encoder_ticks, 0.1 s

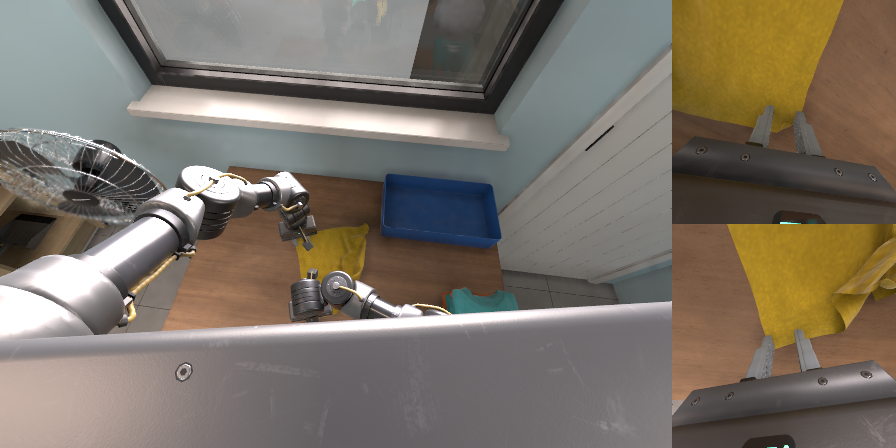R joints 10 -4 -58 74 -40 -80 90, 268 55 15, 0 0 -100, 13 -99 0, 30. L joints 60 -3 -124 41 -47 1 -25, 512 93 15, 0 0 -100, -19 98 0, 29. Torso joints 938. Base. Camera 115 -3 855, 48 -3 -88, -6 -100 0
2160,2005,1390,2894,1591,1134,3073,30,2727,2010,641,2519,1510,2054,1768,29,938,0,0,2048

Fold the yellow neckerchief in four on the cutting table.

2163,2005,1383,2886,1600,1142,3076,30,2721,2005,637,2504,1514,2059,1763,29,938,0,0,2048
